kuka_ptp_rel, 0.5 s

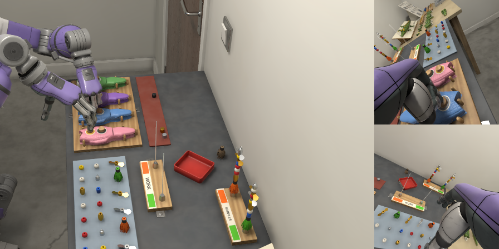R joints 128 59 -61 107 -103 98 -136, 519 -255 303, 0 0 -100, 100 0 0, 96, tips 15 -12 123, 21 106 124, 4 106 125, -13 107 122. L joints 73 38 -36 117 67 -83 -5, 477 80 65, 2 -2 -100, -50 86 -2, 0, tips 21 -44 80, 18 -44 123, 6 -44 74, -10 -40 66. Torso joints 380. Base. Camera 828 -1164 1088, -2 76 -65, 100 7 6

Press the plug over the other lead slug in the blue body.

R: PTP_REL {A1 -0.06, A2 0.49, A3 0.17, A4 0.28, A5 0.22, A6 -0.09, A7 -0.10}
L: PTP_REL {A1 6.20, A2 -5.76, A3 -2.46, A4 -1.76, A5 -1.37, A6 -3.96, A7 4.49}
L: SET_index({index_x -0.3, index_y -1.0, index_z -0.4})
